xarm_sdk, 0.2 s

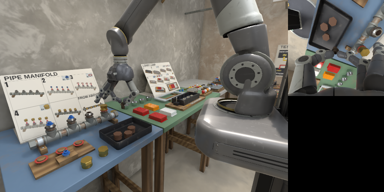R 508 -13 987, 1 0 -100, 99 14 1, 7, tips 0 -17 158, 30 115 165, 0 13 160, -30 116 164. Base. Camera 119 510 1199, 45 -85 -27, -88 -47 -1
arm.set_servo_cartesian([508.3, -13.1, 987.1, 179.5, 0.0, 97.8])
arm.set_gripper_position(37)
arm.move_thumb(0.0, -17.4, 157.7)
arm.move_index(30.3, 114.9, 165.0)
arm.move_middle(0.0, 12.5, 160.4)
arm.move_ring(-30.3, 116.2, 164.3)
base.move(0.0, 0.0, 0.0)

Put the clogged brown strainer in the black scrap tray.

arm.set_servo_cartesian([467.3, -36.2, 958.8, 180.0, -0.1, 90.8])
arm.set_gripper_position(20)
arm.move_thumb(0.0, -16.3, 156.9)
arm.move_index(30.3, 114.9, 164.9)
arm.move_middle(0.0, 10.6, 159.7)
arm.move_ring(-30.3, 118.4, 162.2)
base.move(0.1, 0.0, 0.0)
